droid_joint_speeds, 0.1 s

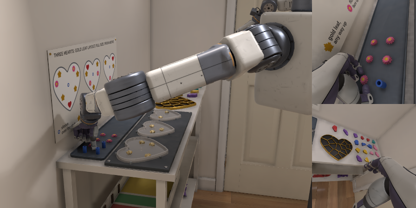R joints 9 118 -5 117 99 -48 30, 472 -409 295, 0 0 -100, 100 0 0, 96, tips 15 -12 123, 21 106 124, 4 106 125, -13 107 122, -28 104 102. L joints 54 64 -72 85 73 -37 5, 595 386 -12, 0 0 -100, -95 30 0, 15, tips 17 -25 106, 17 -68 107, 6 -43 75, -10 -40 66, -21 -39 59. Torso joints 683. Base. Camera -324 968 456, 68 -68 -27, -70 -71 0

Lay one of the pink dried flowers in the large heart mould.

[0.00, 0.00, 0.00, 0.00, 0.00, 0.00, 0.00, 0.00, 0.000, 0.000, 0.000, 0.000, 0.000, 0.000, 0.000, 0.000, 0.000, 0.000, 0.000, 0.000, 0.000, 0.000, 0.000, 0.00, 0.00, 0.00, 0.00, 0.00, 0.00, 0.00, 0.85, 0.000, -0.025, 0.000, 0.000, 0.021, 0.003, 0.000, 0.000, 0.000, 0.000, 0.000, 0.000, 0.000, 0.000, 0.000, 0.000, 0.000, 0.000, 0.00]
